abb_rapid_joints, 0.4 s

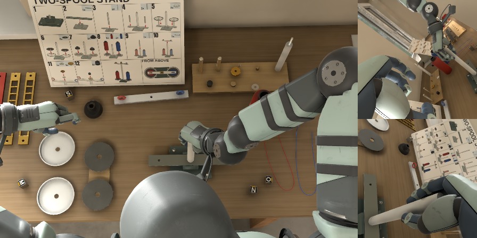R joints 114 8 40 128 19 37 -34, 372 -1 939, -1 0 -100, 73 68 -1, 11, tips 13 27 104, 20 52 105, 5 51 105, -8 36 47. L joints 147 43 -30 111 -54 -45 -93, 383 278 1074, 9 -41 -91, -19 89 -42, 28, tips 13 -11 90, 13 -67 91, 5 -36 62, -8 -34 55. Torso joints 828. Base. Camera 77 30 1935, 35 0 -94, -3 -100 -1
T_ROB_R: MoveAbsJ [113.9,7.9,39.6,128.0,19.3,37.3,-33.8], vmax, fine, tool0;
T_ROB_R: g_MoveTo 11.3;
T_ROB_R: Set_thumb [13.0,27.5,104.4];
T_ROB_R: Set_index [20.4,51.9,105.2];
T_ROB_R: Set_middle [5.0,50.8,105.1];
T_ROB_R: Set_ring [-8.5,35.5,47.3];
T_ROB_L: MoveAbsJ [146.7,43.4,-30.3,110.6,-54.3,-44.5,-92.8], vmax, fine, tool0;
T_ROB_L: g_MoveTo 27.7;
T_ROB_L: Set_thumb [13.2,-11.4,90.4];
T_ROB_L: Set_index [13.0,-67.2,91.3];
T_ROB_L: Set_middle [5.5,-36.1,62.0];
T_ROB_L: Set_ring [-8.4,-33.7,55.2];
Set_torso [827.8];
Set_base [0.0,0.0,0.0];

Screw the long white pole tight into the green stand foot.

T_ROB_R: MoveAbsJ [110.5,-8.6,51.8,125.7,63.0,37.2,31.3], vmax, fine, tool0;
T_ROB_R: g_MoveTo 0.0;
T_ROB_R: Set_thumb [15.1,44.6,98.3];
T_ROB_R: Set_index [18.8,44.3,102.9];
T_ROB_R: Set_middle [4.6,42.7,101.7];
T_ROB_R: Set_ring [-8.4,35.6,47.3];
T_ROB_L: MoveAbsJ [146.6,43.3,-30.2,110.6,-54.3,-44.4,-92.9], vmax, fine, tool0;
T_ROB_L: g_MoveTo 27.5;
T_ROB_L: Set_thumb [13.1,-11.4,90.2];
T_ROB_L: Set_index [12.8,-67.7,91.3];
T_ROB_L: Set_middle [5.5,-36.6,61.8];
T_ROB_L: Set_ring [-8.4,-33.6,54.4];
Set_base [0.1,0.1,0.0];
